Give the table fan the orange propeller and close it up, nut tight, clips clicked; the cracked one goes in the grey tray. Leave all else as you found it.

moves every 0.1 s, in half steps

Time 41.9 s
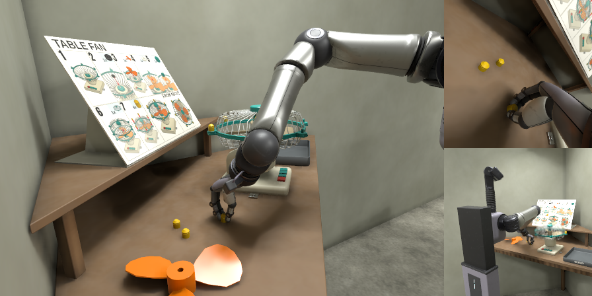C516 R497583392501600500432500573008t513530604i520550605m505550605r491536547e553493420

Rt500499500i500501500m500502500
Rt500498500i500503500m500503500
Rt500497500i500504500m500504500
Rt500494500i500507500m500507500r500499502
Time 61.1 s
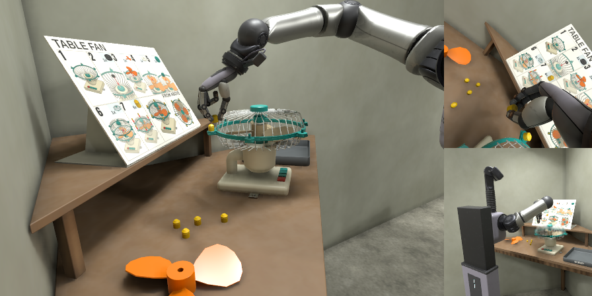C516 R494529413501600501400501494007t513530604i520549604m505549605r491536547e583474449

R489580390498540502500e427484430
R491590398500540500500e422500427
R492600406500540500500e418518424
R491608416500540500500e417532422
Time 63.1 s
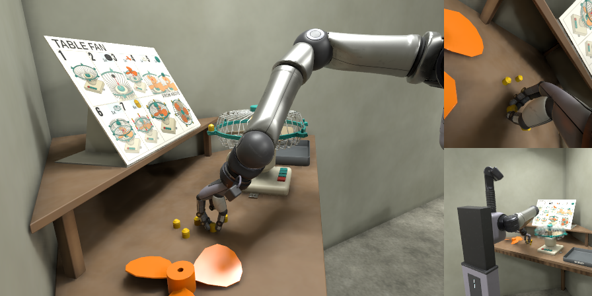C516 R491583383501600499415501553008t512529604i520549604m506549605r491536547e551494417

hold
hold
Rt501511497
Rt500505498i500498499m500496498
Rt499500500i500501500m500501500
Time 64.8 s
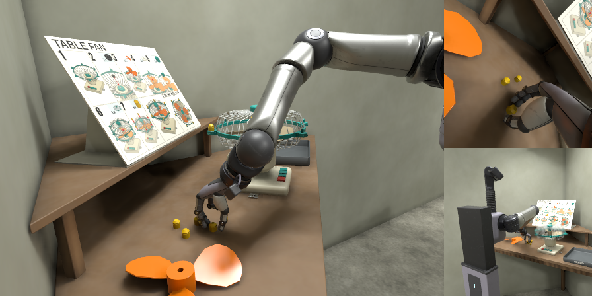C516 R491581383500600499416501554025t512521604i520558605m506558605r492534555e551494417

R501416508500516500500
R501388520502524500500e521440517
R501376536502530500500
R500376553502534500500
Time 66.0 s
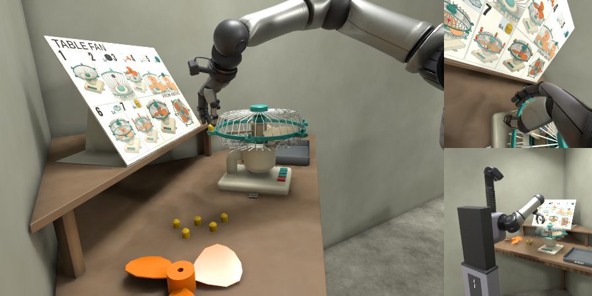C516 R490530419500600499457501590025t513521604i520558605m506558605r492534555e567471431

R501460613502534500500e518500524
R501490601500530500500e510512523
R501526573500524500500
R500552542500520500500
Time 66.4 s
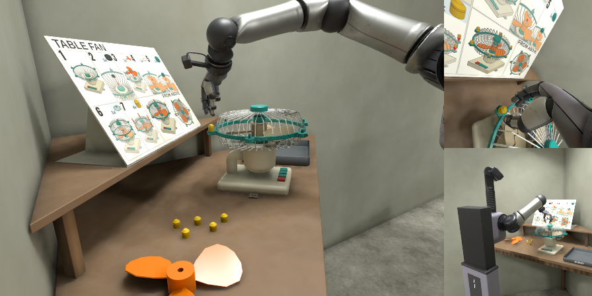C516 R490530435500600499473501596025t513521604i520558605m506558605r492534555e569472435

R500562516502514500500
R501558504
R502538498
R502520498
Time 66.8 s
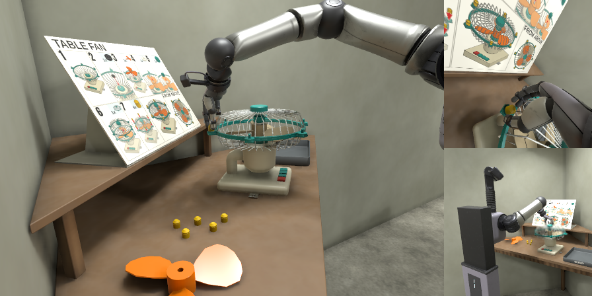C516 R490539437501600500477501597025t513521604i520558605m506558605r492534555e567476435

R502504498500500502500
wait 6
R501498496
hold
hold
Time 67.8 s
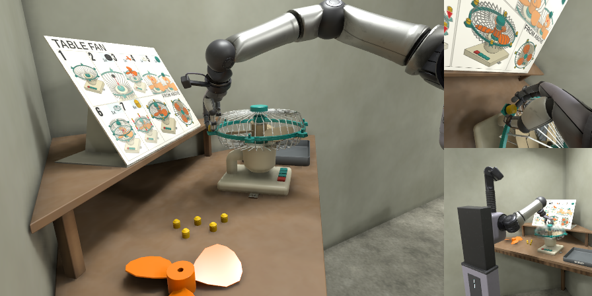C516 R490539437500600500477500597025t513521604i520558605m506558605r492534555e567476435

hold
Rt500505500i500495500m499495500
Rt500506500i500494500m500494500
R499496496t500506499i499497499m500498499r500500499
Rt500502500i500497500m500497500r500500501
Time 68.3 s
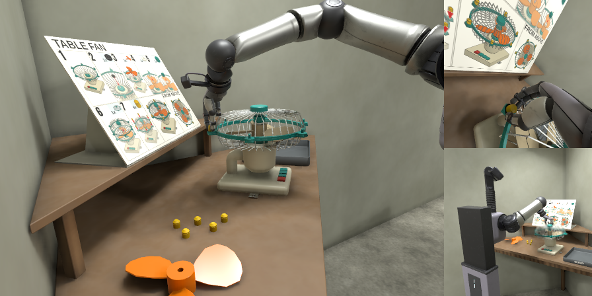C516 R490539437500600500477500597015t513526604i520553605m506554605r492534555e567476435

Rt500503500i500496500m500496500r500500501
Ri500497501m500496501
Rt500503500i500496500m500501500
Rt500503499i499498499m500498499r500500499
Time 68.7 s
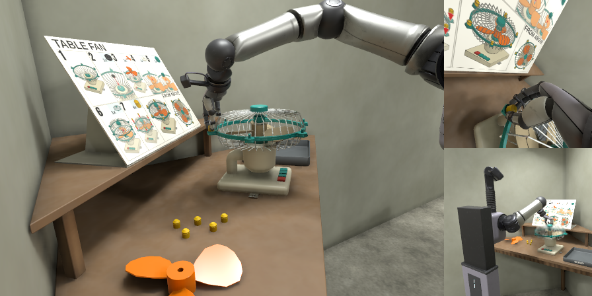C516 R490539436500600500477500597012t513528604i520550606m506553605r492534556e567476434

Rt501510497i499495498m499494498r500500497
Rt501512496i499494498m499492497
Ri499494498
Rt501512496i499493498r500500498
R502498498r500500498
Rr500500498
Rr500500498
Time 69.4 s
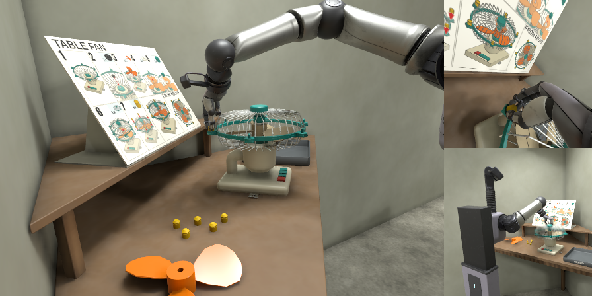C516 R490539436500600500477500597008t513529604i520549605m505550605r492534551e567476434

hold
Rt500512496r500500498
hold
Rr500501498
R502490498
R502476498
R501452494500498500500
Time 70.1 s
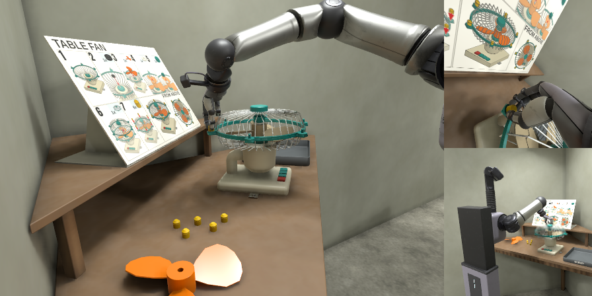C516 R490538436500600500477501597008t513529604i520549605m505550605r492535548e567475434

R502424488500496500500t500514495i498492497m500493497r500501499e512476496
R503426465500494500500t501512496i498494498m500494498e506476489
R499444438500492500500e497480478
R494482408500490500500e482486464
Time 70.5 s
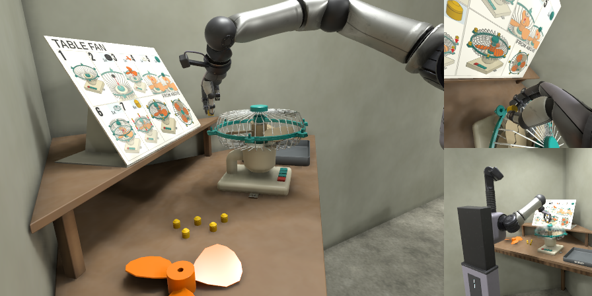C516 R490527432500600499475501597008t512529604i520549605m505551605r492536547e568471433

R493518386500488500500e471498456
R494554380500488500500e463512453
R494576384500488500500e458524452
R496592395500488500500e457534454
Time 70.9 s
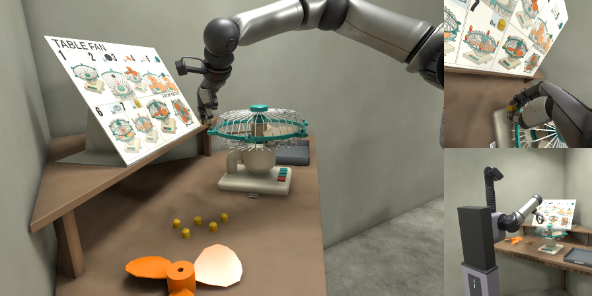C516 R489531416500600500469500595008t512529604i519549605m505551605r492536547e563472425

R496604408500486500500e457542456
R499616425500486500500e460552464
R498628448500486500500e463560471
R501634469500488500500e469566480
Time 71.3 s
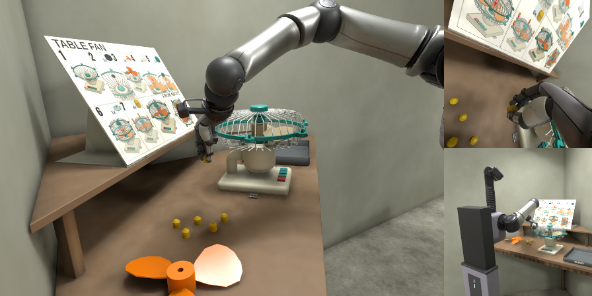C516 R488552400500600500461500592008t512529604i519549605m505551605r492536547e556480418

R502638488500488500500e474570486
R501626496498488500500t502513495i499493497m500492496e478568489
R502610498500490502500t503515494i499492497e484560490
R502582498500492502500t503517494i499491497m500491496e489548492
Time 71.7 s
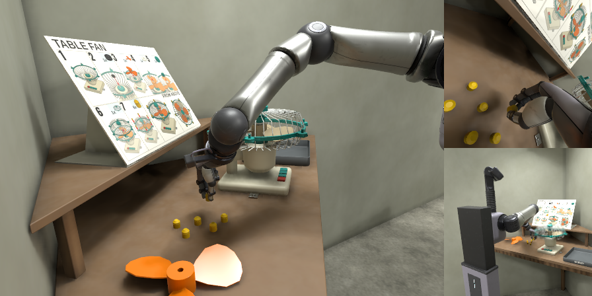C516 R488574398501600500455501589007t512530604i520548605m505550605r492536547e552492416

R502560498
R502536500t501511497i498494498m500494498
R502518500
Rt502511496
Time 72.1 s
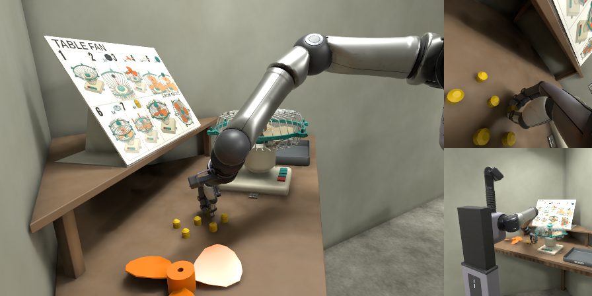C516 R488583398500600500453500588008t512529604i520548605m505550605r492536547e550497415

hold
Rt502514495m500493497
Rt502516494i499493497m500492496
Rt502512496i499494498m500494498
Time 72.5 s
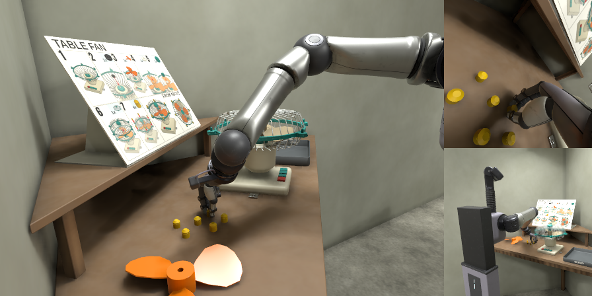C516 R488583398500600500453500588007t512529604i519548605m505550605r492536547e550497415

Rt500503499i500498499m500498499
Rt500499500i500501500m500501500
Rt500498500i500503500m500503500
Rt500497500i500504500m500504500
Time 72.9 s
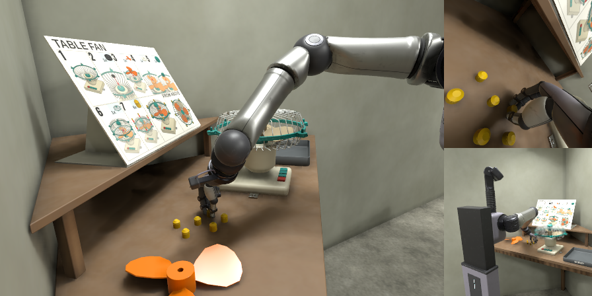C516 R488583398500600500453500588011t512527604i520550605m505551605r492536547e550497415

Rt500496500i500506500m500505500
Rt501487500i500514500m500512500r500499504
R500496498t501480500i500520500m500519500r500498505
Rt501478500i500522500m500521500r500498506
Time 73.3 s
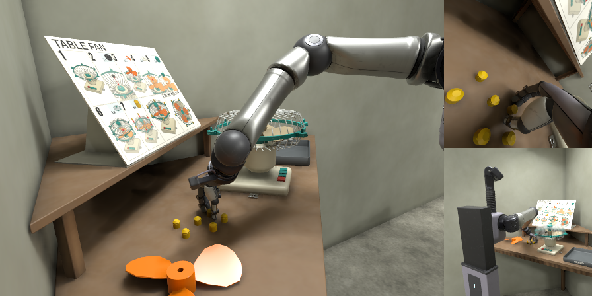C516 R488583398500600500453500588036t512515604i520564605m505564605r492535550e550497415

Rr500499504
Rt500492500r500500503
hold
hold
Rr500500501
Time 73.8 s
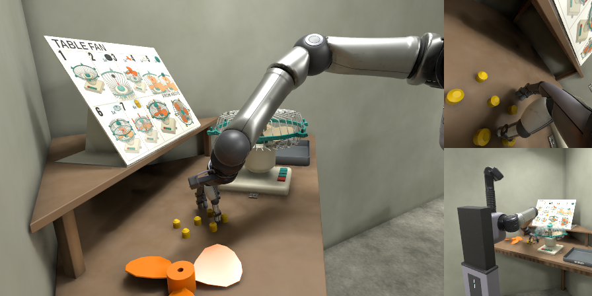C516 R488583398500600500453500588066t513500605i520578605m505578605r492534556e550497415

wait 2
R502490500
R502464500500496500500
R502428500500490500500
R502394498500482500500e525430531
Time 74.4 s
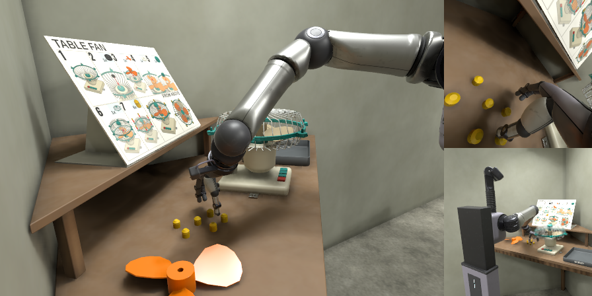C516 R488576398500600500450500587066t513500605i520578605m505578605r492534556e551493416

R502370498500474500500e534420537
R502358500500468500500e543418544
R505356503500466500500
R514358514500468500500
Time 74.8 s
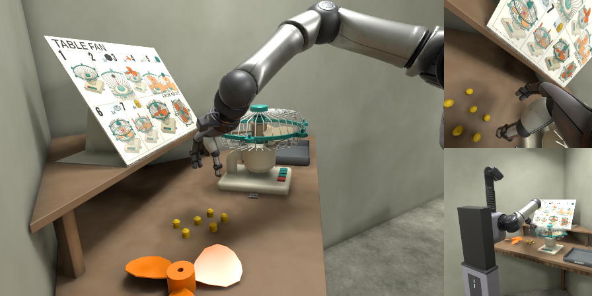C516 R489553399500600500435500576066t513500605i520578605m505578605r492534556e558479423

R525364529500468500500
R539372547500468498500e584440572
R552384563500466498500e596456585
R562398577500466498500e607472593
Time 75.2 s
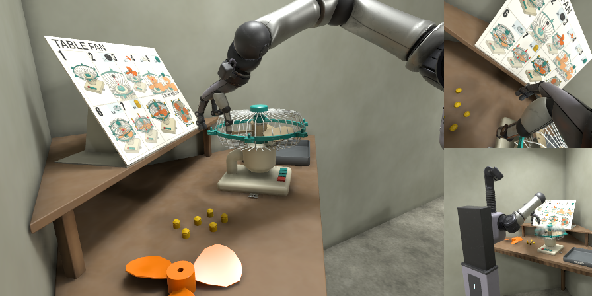C516 R495532407500600500422500562066t513500605i520578605m505578605r492534556e571468434

R570410584500466500500e617486591
R577422591500468500500e623502590
R582434597500468500500e626520586
R584448602500468498500e627540580
